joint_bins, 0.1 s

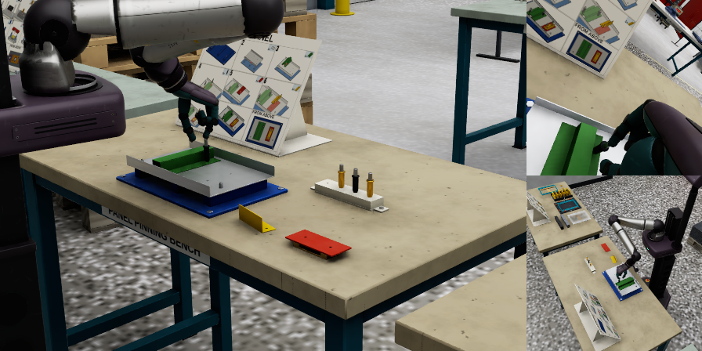R joints 24 87 69 126 44 -84 -67, 422 192 107, 1 0 -100, 100 -4 0, 8, tips 15 30 124, 16 63 125, 7 44 74, -10 40 66, -21 39 59. Torso joints 851. Camera -415 -1499 653, 48 81 -32, 86 -51 -2

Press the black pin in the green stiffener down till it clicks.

128 128 127 127 127 129 128 25 128 128 128 128 128 128 128 128 128 128 128 128 128 128 128 128
